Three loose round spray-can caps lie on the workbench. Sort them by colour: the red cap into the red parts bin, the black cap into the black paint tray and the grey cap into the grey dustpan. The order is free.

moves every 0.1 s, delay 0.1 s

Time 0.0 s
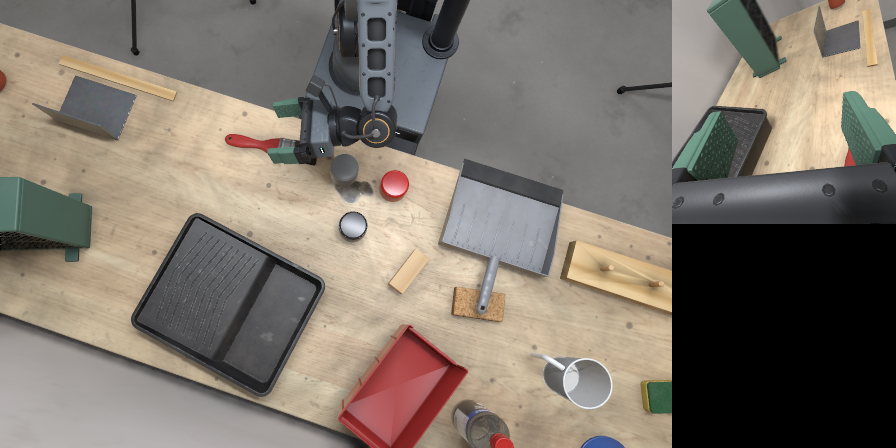C581 R470732327402520498504527596094e516673398

hold
R506503499501498498500
R515508498502496496500
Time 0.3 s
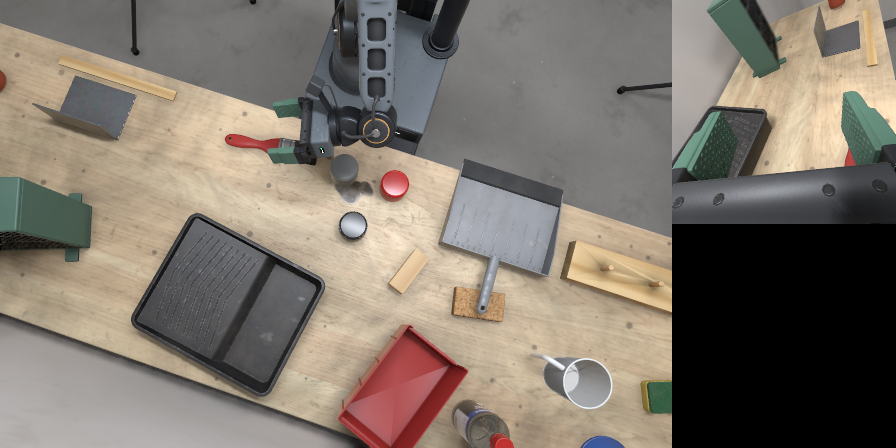C581 R472733327402521497503526597094e515673398

R525513497504493493500
R532518495505490491500
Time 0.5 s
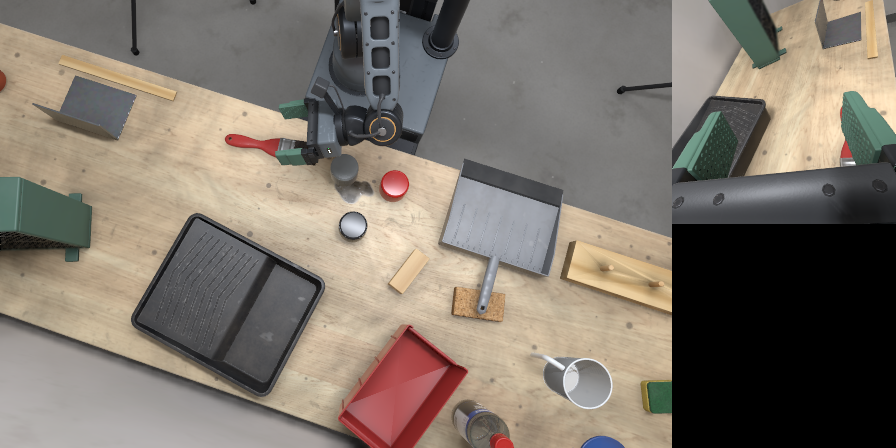C581 R477736327404526493499523597094e515673399

R536520494505489490500
R539521494506488490500
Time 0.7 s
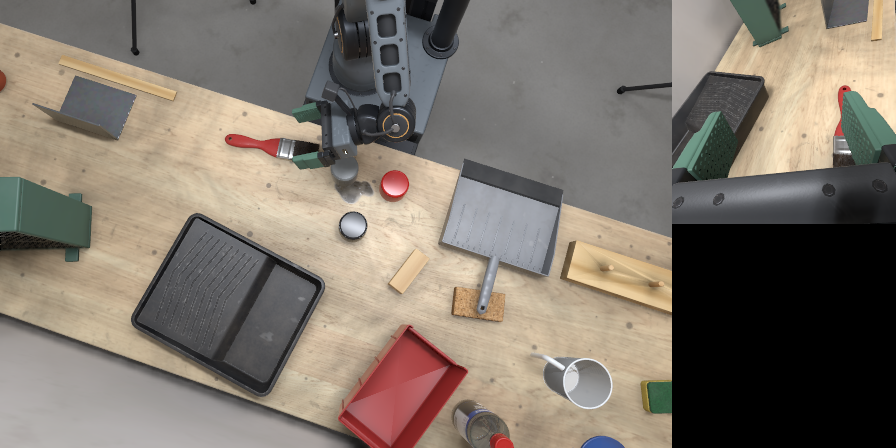C581 R485740325407533486493520598094e514673399

R540522494507487490500
R540521494507486491500
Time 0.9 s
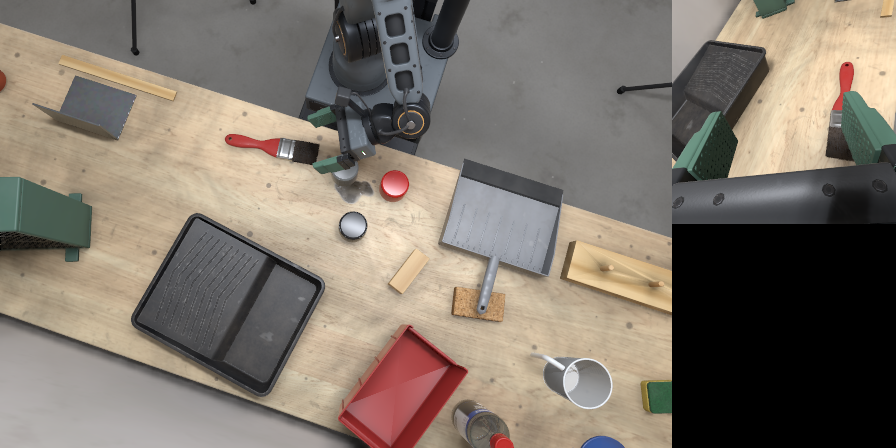C581 R492744324410539481486517598094e514673398

R540521495507485492500
R540521496507485493500
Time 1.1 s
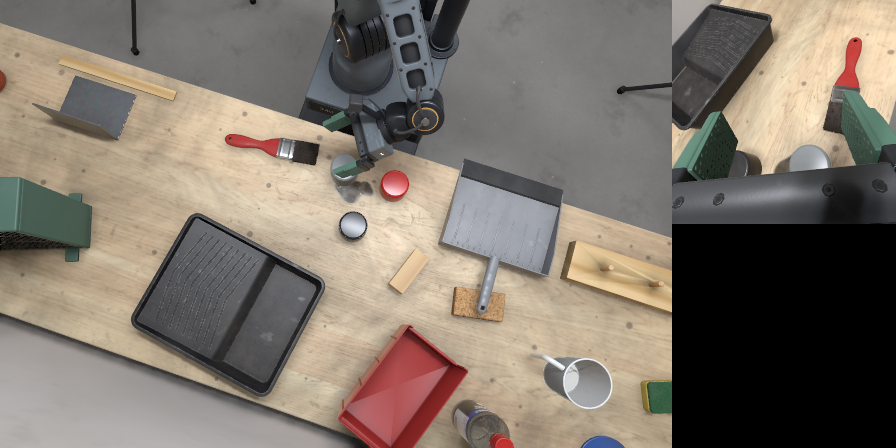C581 R503749323416547471474512596094e514673396

R539520496506485494500
R539520496506484495500
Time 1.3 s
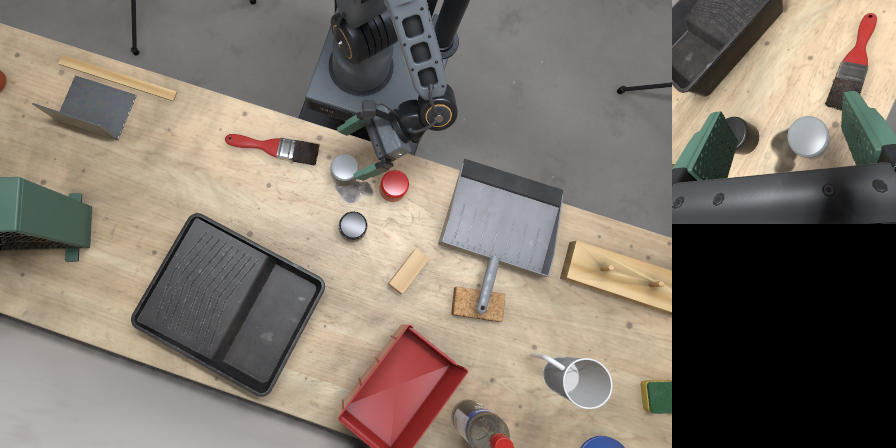C581 R512754322422552465464509593094e515673394

R538520497506484496500
R537519498506484497500
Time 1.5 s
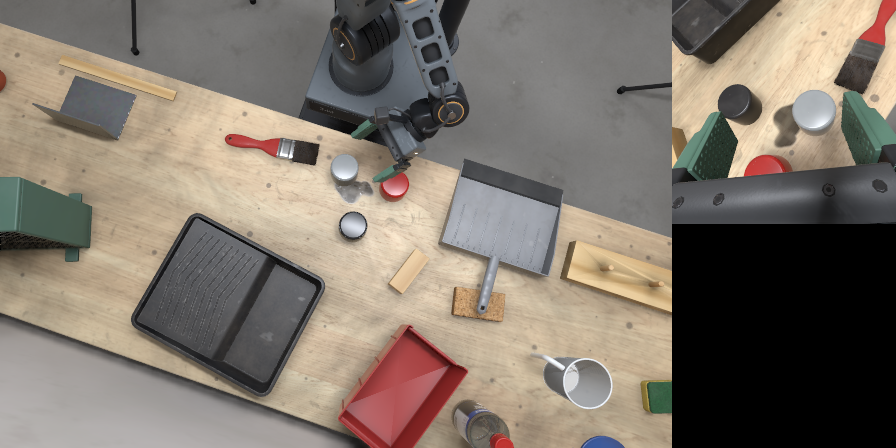C581 R520758321428555458453506588094e516673391

R535517498505485497500
R532515498505487498500
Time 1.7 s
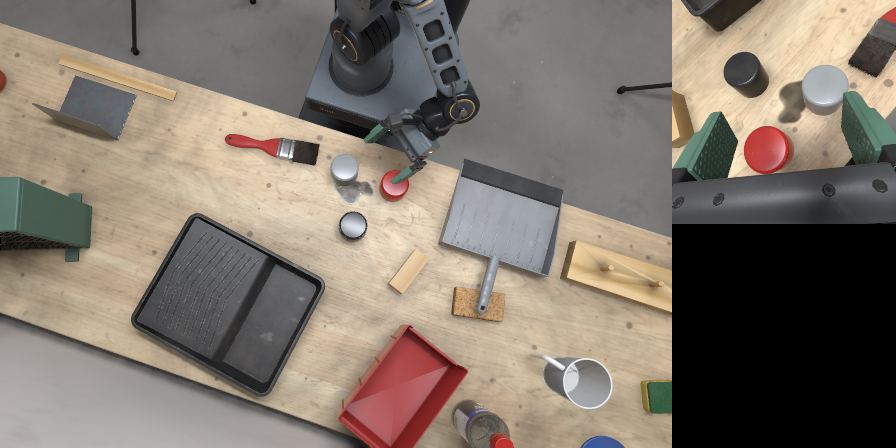C581 R528762321434558452443503582094e519673389

R527513498504488499500
R523511498503490499500
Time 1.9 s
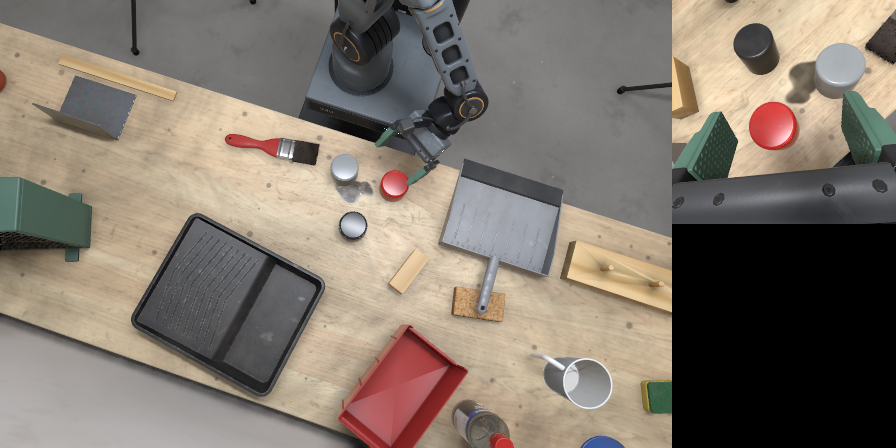C581 R535765321439560448436501577094e522673386

R515508499502494499500
R506503499
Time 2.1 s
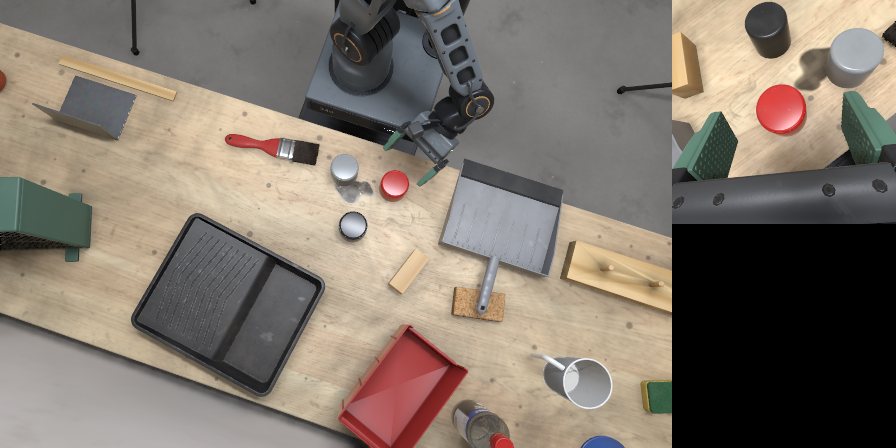C581 R538767320442561446432500573094e524674385

hold
hold
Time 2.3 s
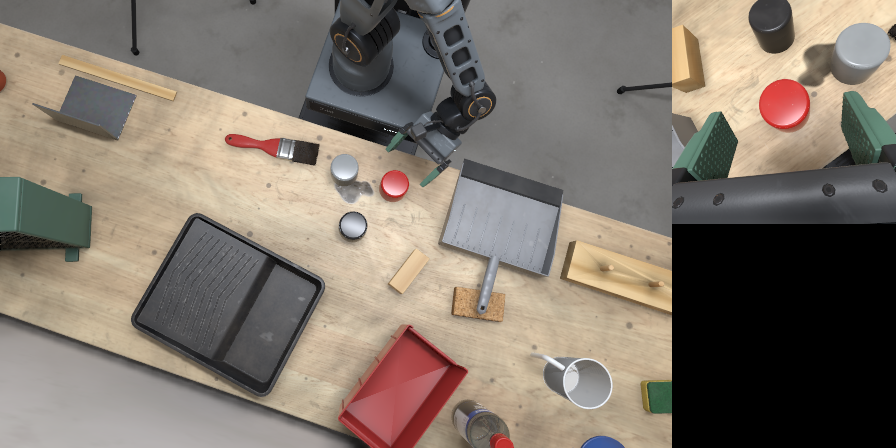C581 R539767320442562446432500573094e524674385

R500502500500499500500
R498513496501499499500
